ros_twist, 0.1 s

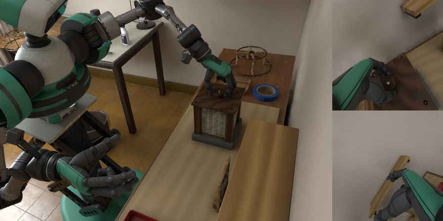R 510 -249 1142, 66 75 7, 75 -65 -9, 95, tips 15 -9 124, 23 99 125, 6 103 125, -10 40 67, -22 39 60. L 583 218 1007, 1 0 -100, -100 -9 -1, 36, tips 15 -22 124, 24 -72 125, 6 -73 125, -10 -41 57, -22 -42 51. Base. Camera 771 -498 1533, -39 67 -63, 90 43 -10

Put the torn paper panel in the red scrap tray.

right_twist: {linear: {x: 0.004, y: 0.171, z: -0.038}, angular: {x: -0.40, y: 0.09, z: 0.25}}
right_gripper: {position: 0.074}
right_thumb: {thumb_x: 0.000, thumb_y: 0.038, thumb_z: 0.001}
right_index: {index_x: 0.005, index_y: -0.032, index_z: 0.001}
right_middle: {middle_x: 0.000, middle_y: -0.035, middle_z: 0.000}
right_ring: {ring_x: 0.000, ring_y: 0.000, ring_z: 0.000}
right_little: {little_x: 0.000, little_y: 0.000, little_z: 0.000}
left_twist: {linear: {x: -0.004, y: 0.005, z: 0.074}, angular: {x: 0.00, y: 0.00, z: 0.00}}
left_gripper: {position: 0.022}
left_thumb: {thumb_x: 0.000, thumb_y: 0.000, thumb_z: 0.000}
left_index: {index_x: 0.000, index_y: 0.000, index_z: 0.000}
left_middle: {middle_x: 0.000, middle_y: 0.000, middle_z: 0.000}
left_ring: {ring_x: 0.004, ring_y: -0.011, ring_z: -0.012}
left_little: {little_x: 0.000, little_y: 0.000, little_z: 0.000}
cmd_vel: {linear: {x: 0.000, y: 0.000}, angular: {z: 0.00}}
